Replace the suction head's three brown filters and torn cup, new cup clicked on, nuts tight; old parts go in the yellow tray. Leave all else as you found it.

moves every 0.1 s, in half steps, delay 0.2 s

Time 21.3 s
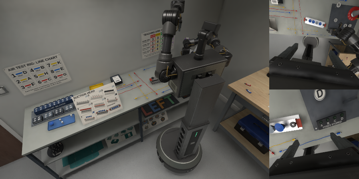C544 R618773615500600500594500534100e675683604 L574653584500600500595500531101e551595512

R399544510500502500468 L458612514500478500500
R408540508502500501476 L463614513500478500494
R436528503502500501500 L465610512501480498500
R462516501 L467610511500480500494
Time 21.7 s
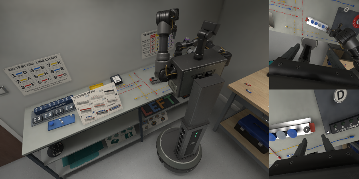C544 R599781617500600499594500533042e656687605 L566674587500600500590500545089e543596518

R483506501 L467610511500480500500
L465612512500480500494e452550559
L464612514502480501500e442560564
L463612513502478501494e441568565
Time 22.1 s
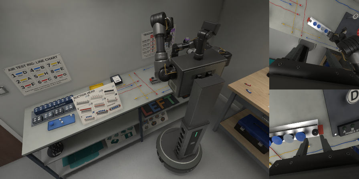C544 R592785617500600500594500533040e645691603 L559697589500600499582500557077e534603528

L463610513500478500500e443576562
L464610511500480500494e450580557
L465612512500480500500e450588555
L465612512502480501494e451592550
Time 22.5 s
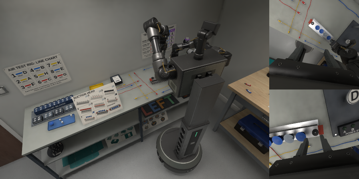C544 R592785617500600500594500533040e646690603 L552720592500600499573500569065e522617541

L464612514502478501500e449600546
R500502500 L464612514503480500494e456600539
L463614513500480500500e464598532
L464612511500480500494e466602526
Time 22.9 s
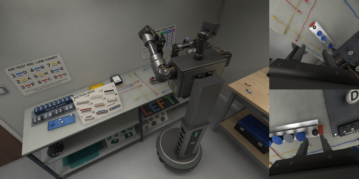C544 R592784617500600500594500533040e646691603 L544743595500600499562500579053e513636552

L465610512502478501500e469602521
L465612512502478501495e480596517
L467604514503480500500e481592510
L470596511501484498500e482590506
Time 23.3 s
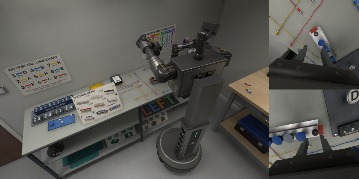C544 R592785617500600500594500533040e646691603 L537766597500600499549501587042e506657558

L476570506500488500500e487566502
L485542505502492501500e499538502
L495518503
hold
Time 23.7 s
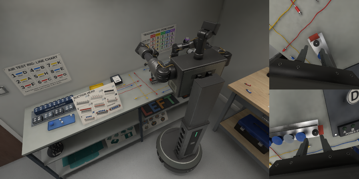C544 R592785618500600500594500533040e646690603 L531783599500600499540501592042e503674560

hold
hold
L500500500
hold
hold
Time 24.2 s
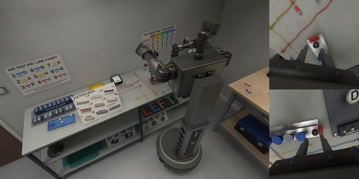C544 R592785617500600500594500533040e646691603 L531785599500600500539500592042e503676560

hold
R505514507 L505514507
R507532514 L507532514
R506544511 L505544512
R503546505 L502546507
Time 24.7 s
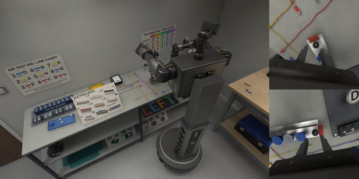C544 R592785618500600500594500533040e646691603 L531785600500600500539500592042e503677560

R500542500 L500542500
R498532499 L500532497
R498516499 L500518497
R501506498
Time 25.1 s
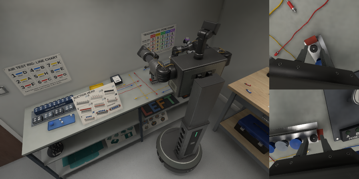C544 R593795619500600500594500533040e644697602 L532795602500600500539500592042e507685561

L502500501
R503500500500500500482 L502498501500500500480
hold
hold
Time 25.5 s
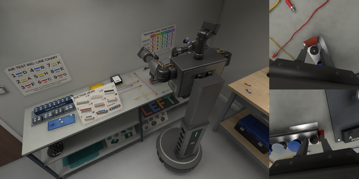C544 R593797619500600500594500533040e644699601 L532797601500600500539500592042e507687561

R498500499
L500500500
hold
hold
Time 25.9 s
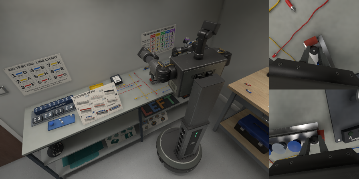C544 R593797619500600500594500533027e644699601 L532797601500600500539500592027e508687561

hold
R500500500500454500500 L500500500500454500500
R500500500500408500500e489474504 L500500500500406500500
R500500500500384500500 L500500500500382500500
R500500500500382500500 L500500500501382498500
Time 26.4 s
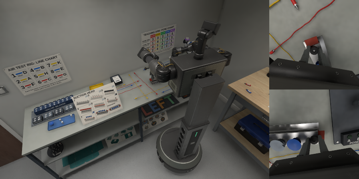C544 R593797619500600500586500552027e643698601 L532797601500600500520500598027e507687561

R500500500500382500500e482468500 L500500500501382498500
R500500500501382498500 L500500500500382500500
R500500500501382498500e486480498 L500500500500382500500
R500500500500382500500e496492499 L500500500500382500500
